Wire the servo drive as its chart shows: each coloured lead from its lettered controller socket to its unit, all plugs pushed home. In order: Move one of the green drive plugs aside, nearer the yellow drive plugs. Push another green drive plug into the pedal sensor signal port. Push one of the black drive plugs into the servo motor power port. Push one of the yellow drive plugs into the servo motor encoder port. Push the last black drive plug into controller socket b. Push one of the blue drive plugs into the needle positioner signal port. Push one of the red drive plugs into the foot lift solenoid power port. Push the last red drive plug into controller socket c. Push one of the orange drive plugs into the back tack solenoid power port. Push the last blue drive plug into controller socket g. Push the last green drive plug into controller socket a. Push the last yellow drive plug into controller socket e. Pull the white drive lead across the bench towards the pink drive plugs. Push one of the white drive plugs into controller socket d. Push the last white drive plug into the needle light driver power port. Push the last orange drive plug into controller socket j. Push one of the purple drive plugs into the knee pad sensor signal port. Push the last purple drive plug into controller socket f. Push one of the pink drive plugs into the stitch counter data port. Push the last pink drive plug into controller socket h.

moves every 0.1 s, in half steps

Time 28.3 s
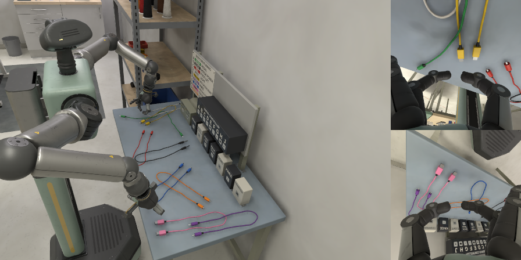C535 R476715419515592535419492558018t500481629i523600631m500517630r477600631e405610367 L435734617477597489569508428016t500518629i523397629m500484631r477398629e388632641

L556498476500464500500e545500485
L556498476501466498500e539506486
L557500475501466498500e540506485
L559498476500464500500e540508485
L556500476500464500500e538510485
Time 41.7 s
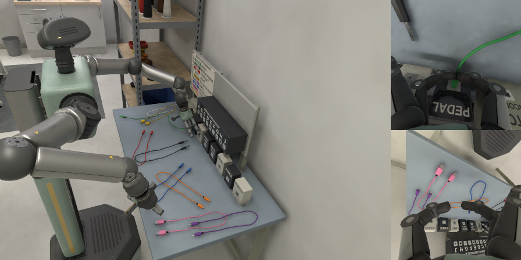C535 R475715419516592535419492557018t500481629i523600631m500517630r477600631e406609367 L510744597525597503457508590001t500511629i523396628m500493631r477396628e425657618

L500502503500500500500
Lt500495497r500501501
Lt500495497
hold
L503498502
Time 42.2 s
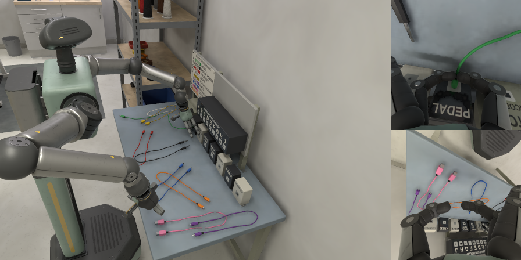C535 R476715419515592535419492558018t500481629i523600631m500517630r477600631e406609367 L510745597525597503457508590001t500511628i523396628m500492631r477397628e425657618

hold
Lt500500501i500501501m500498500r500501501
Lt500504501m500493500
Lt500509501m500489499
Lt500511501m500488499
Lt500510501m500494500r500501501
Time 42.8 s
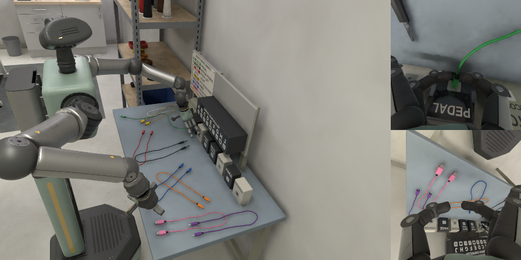C535 R476715419515592535419492558018t500481629i523600631m500517630r477600631e405609367 L510745597525597503457508590016t500517629i523397629m500483630r477397628e425657618

Lt500503500m500499501
Lt500499500r500502502
hold
L499496502m500501500
Lt500499500
L499496502
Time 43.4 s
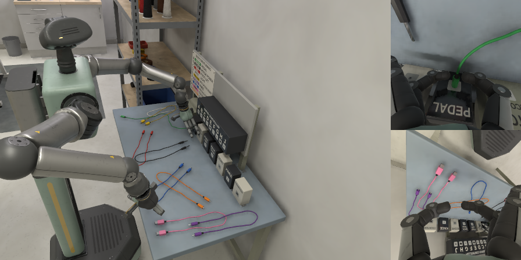C535 R476715419515592535419492558018t500481629i523600631m500517630r477600631e405609367 L510744597525597503458508590019t500519629i523397629m500482631r477397629e425657618

L499494502
L496492502
L492478501
L484464498
L458456487500496500500
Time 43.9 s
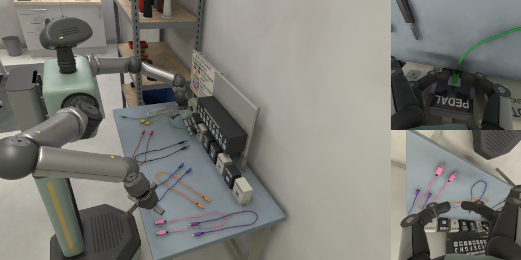C535 R476715419515592535419492558018t500481629i523600631m500517630r477600631e405609367 L508740597525597503457508590019t500519629i523397629m500482631r477398630e423655620

L430454474500496500500r500499499e464478536
L426466452500494500500e477472525
L439480427499494502500e506464502
L469496409499494502500e539466474
L498504400499492502500e561472450
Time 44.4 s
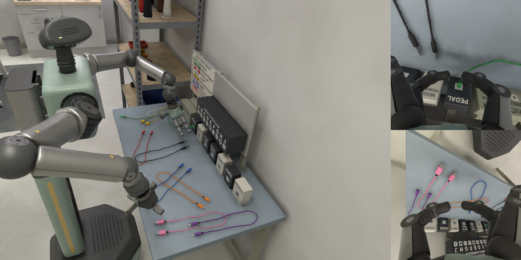C535 R475715419516592535419492558018t500481629i523600631m500517630r477600631e405610367 L494733581525597505452508587019t500519629i523397629m500482631r477397629e422647623

L512524408500492500500
L512546425500494500500
L504558456500496500500
L500552486
L496534499
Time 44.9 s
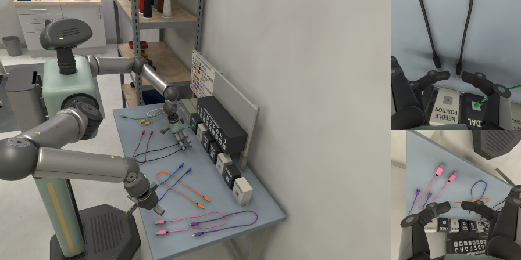C535 R476715419515592535419492557018t500481629i523600631m500517630r477600631e405610367 L497745565525597506448508585019t500519629i523397629m500482631r477397629e432652611

hold
hold
hold
L499500502m500501500
L499504502t500498499i500501501m500504498r500502501
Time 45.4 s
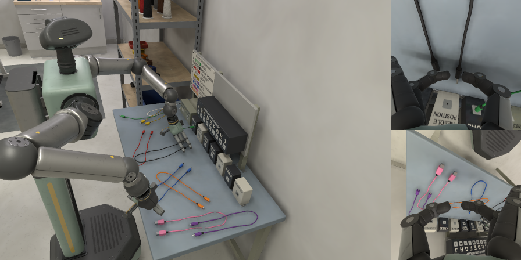C535 R476715419515592535419492558018t500481629i523600631m500517630r477600631e405610367 L496746565525597506448508585019t500519629i523397629m500483631r477397629e432654611

L499506502t500500499i500501500m500501500r500501500
L499506502t500497499i500501501m500504498r500501501
L499506502500502500500t500500501i500499499m500499501r500498499
L498506503t500499501i500497497
L496508502i500498498
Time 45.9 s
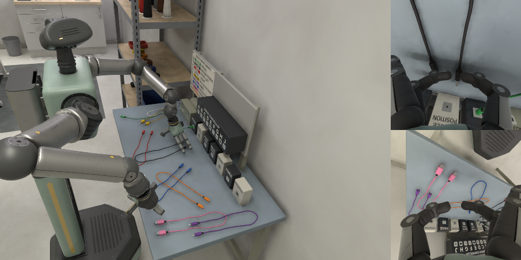C535 R476715419515592535419492558018t500481629i523600631m500517630r477600631e405610367 L497748565525597506449508585015t500518629i523399631m500485630r477397629e432655611

L496508502i500498498
L497508500
L498508499i500497497
L498508499
L499508502
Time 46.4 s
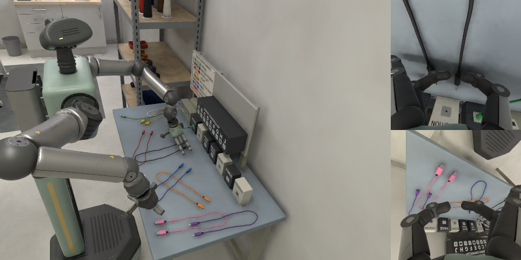C535 R476715419515592535419492558018t500481629i523600631m500517630r477600631e405610367 L497751565525597506449508585016t500517629i523399631m500484631r477397629e432656611

L499508502
L499508502
L497508500
L497498500t500501500
hold
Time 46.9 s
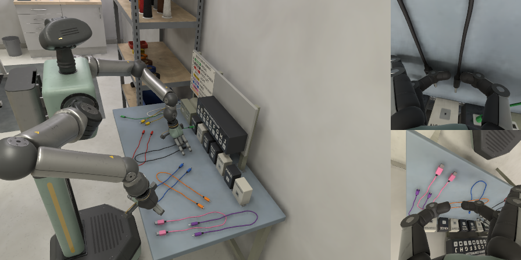C535 R476715419515592535419492558018t500481629i523600631m500517630r477600631e405610367 L497753565525597506448508585015t500517628i523399631m500484631r477397629e432657611

hold
hold
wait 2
L497498500t500497500i500498498m500503500
Lt500495500m500505500
Lm500505500
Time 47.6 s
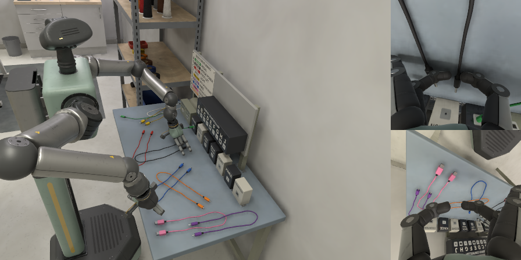C535 R476715419515592535419492558018t500481629i523600631m500517630r477600631e405610367 L497752565525597506449508585012t500516629i523400631m500486631r477397629e432657611

Lt500496500m500505500
Lt500497500m500505500
Lt500497500m500505500
Lt500497500m500505500
Lt500498498i500498498m500506496r500501501
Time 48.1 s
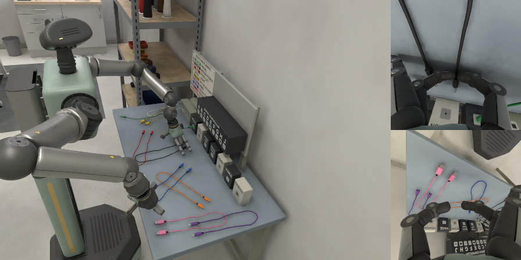C535 R476715419515592535419492558018t500481629i523600631m500517630r477600631e405610367 L497752565525597506449508585003t500512629i523400632m500492631r477397629e432657611

Lt500492494i500501501m500515490r500504503
Lt500487491i500504503m500521484r500507506
Li500506505m500521485r500506505
Lt500487492i500507505r500506505
Li500507505r500506505
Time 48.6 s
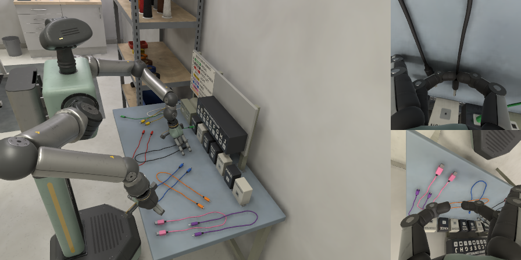C535 R476715419515592535419492558018t500481629i523600631m500517630r477600631e405610367 L497752565525597506449508585000t500511628i523405636m500494630r477404635e432657611

Lr500507505
Lt500487492i500507504
L496490502
L496470502i500507504
L497448508i500507504m500521485
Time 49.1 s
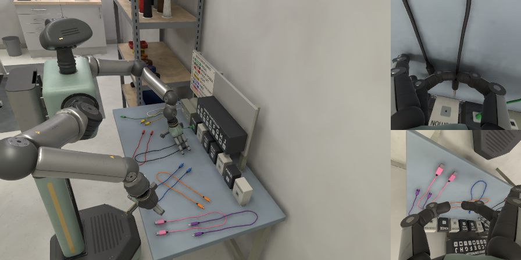C535 R476715419515592535419492558018t500481629i523600631m500517630r477600631e405610367 L496750565525597506449508585000t500510628i523413640m500493630r477414642e431656611

L489428522499502502500i500507504
L480426542498504503500
L469444567498504503500i500505502
L461468582497506505500
L456488592497506505500i500503501e440482553
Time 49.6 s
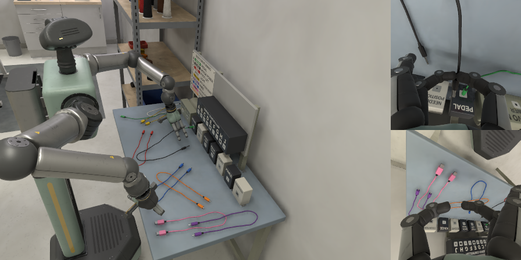C535 R476715419515592535419492557018t500481629i523600631m500517630r477600631e405610367 L490734579522597503452508587000t500510628i523421644m500493631r477414642e421647623

L464496578497504505500
L479500539
L493500510
L498500499502500501500
hold
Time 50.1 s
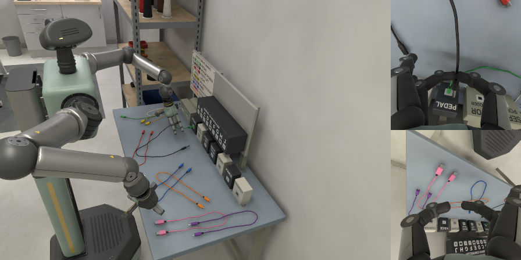C535 R476715419515592535419492558018t500481629i523600631m500517630r477600631e405610367 L485734589520598501453508588000t500510628i523422645m500493631r477414642e414645629

L499498502
hold
hold
hold
L479500539500502500500
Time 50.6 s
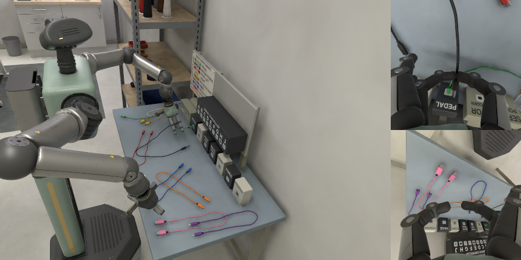C535 R476715419515592535419492558018t500481629i523600631m500517630r477600631e405610367 L486734589520598502453508588000t500510628i523422645m500493631r477414642e414645629

L463500579499506502500
L454502595497506505500
L455502593497506505500
L455504593497506505500
L458504593497506505500e448492522
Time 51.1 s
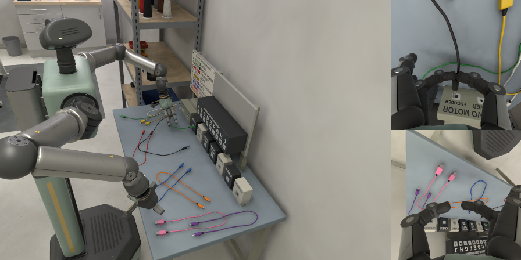C535 R476715419516592535419492558018t500481629i523600631m500517630r477600631e405610367 L474735613516599498458509590000t500510628i523422645m500493631r477414642e397645638

L465508593499506504500e460490515
L477514594499506504500
L500526586498504506500t500489493m500518488
L525534572499504504500t500491495i500498499m500514491r500496497
L538534547t500494497i500495498m500511494r500494496
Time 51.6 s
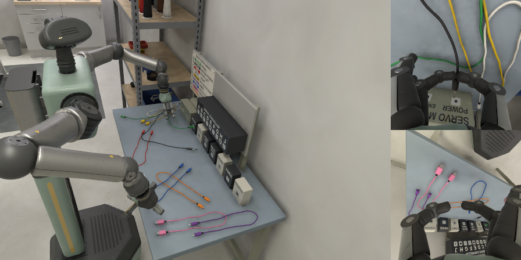C535 R475715419516592535419492558018t500481629i523600631m500517630r477600631e405610367 L472741636512599495462509592000t500511629i523422645m500493631r477414642e395645639

L534526524i500492496m500510494r500493495
L519512508500500500500i500492496r500492494
L504502501t500493496m500512493
L498498499501500498500t500492495m500512492
Lm500513492
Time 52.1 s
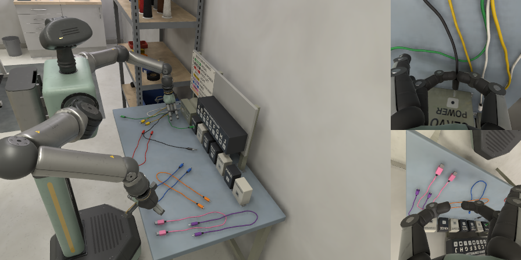C535 R476715419515592535419492557018t500481629i523600631m500517630r477600631e405609367 L477745639511599495462509592000t500511629i523413640m500493631r477411640e401647636

Lt500491495m500514491
Lr500496497
Lt500490494i500501501m500515490
Li500502501m500516489
L499498502
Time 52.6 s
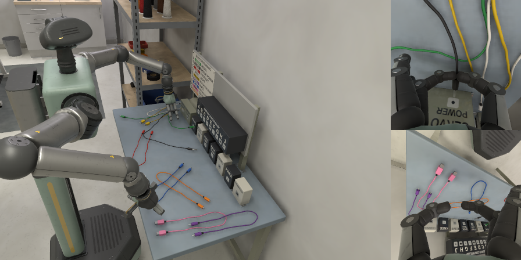C535 R476715419515592535419492558018t500481629i523600631m500517630r477600631e405610367 L477745639511599496462509592000t500511629i523413641m500493631r477411640e401647637

L503496502499502502500t500489493i500502501m500518488r500497498
L506496502498502503500i500502501m500518487r500498498
L508496503
L508496503500500503500t500488492i500503502m500519486r500499499
L506494502499500504500i500503502m500520485r500498499
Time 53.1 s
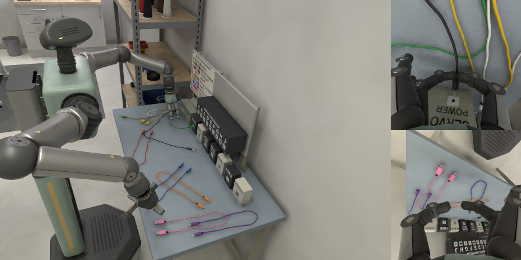C535 R476715419515592535419492558018t500481629i523600631m500517630r477600631e405610367 L479744640509599494463509592000t500511629i523416642m500493631r477413641e404647635

L506494502t500487491i500504502m500521485
L507496505499500502500
L507498505499502502500t500486491m500522484r500500499
L506498502i500502501r500501500
L506498502r500502501
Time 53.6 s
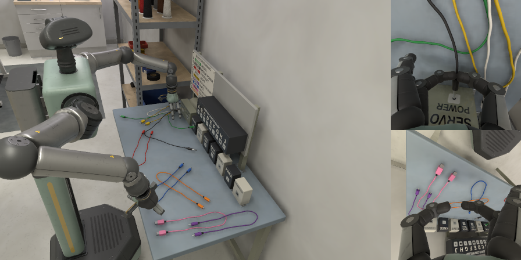C535 R476715419515592535419492558018t500481629i523600631m500517630r477600631e405609367 L481744641507600493463509593000t500510629i523420644m500494631r477412640e409647632

L507498505r500506503
L507498505
L505498503
L506498502501500498500i500501500m500522483r500505503
L509498501502498494500r500505503
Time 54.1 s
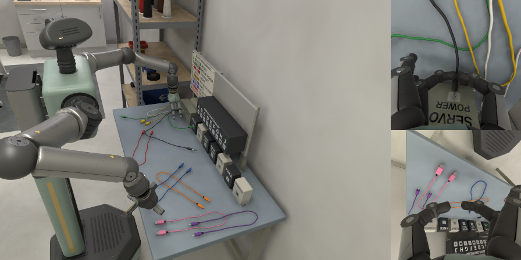C535 R476715419515592535419492558018t500481629i523600631m500517630r477600631e405609367 L483744642507600493463509593000t500510629i523422645m500494631r477417643e411647631

L510496503504498491500
L514496505504500491500
L515494506501500491500r500500499
L520494507
L524494507r500500499
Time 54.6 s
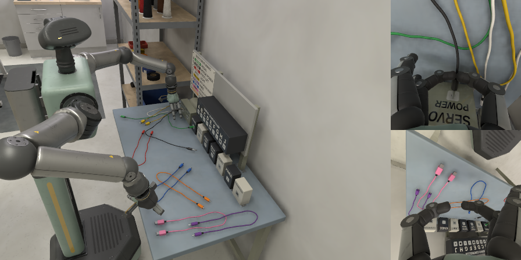C535 R475715419516592535419492557018t500481629i523600631m500517630r477600631e405610367 L483744642512599495463509593000t500510629i523423645m500493632r477422645e408648633

L529492508
L531490508
L534488507
L500500500500500500500
L500498500
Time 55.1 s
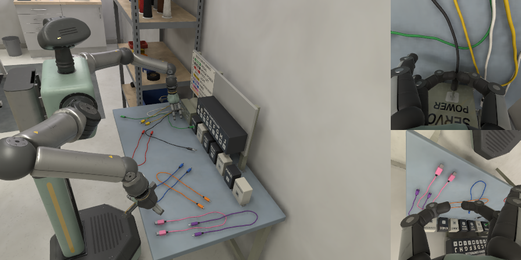C535 R475715419516592535419492557018t500481629i523600631m500517630r477600631e405610367 L483745643512599495463509593000t500510629i523423645m500493632r477422644e408648632

hold
hold
hold
hold
hold
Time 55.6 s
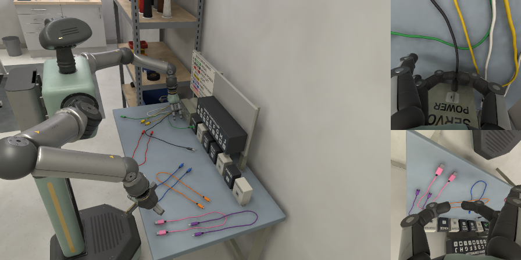C535 R476715419516592535419492558018t500481629i523600631m500517630r477600631e405610367 L483745643511599495463508593000t500510629i523423645m500493632r477422644e409648632

L494498498
L485496494
L478498489498498503500t500487491m500521484r500501501
L479502488497496508500t500491494i500501501m500516489r500502501
L482504487495496511500t500493495m500512492
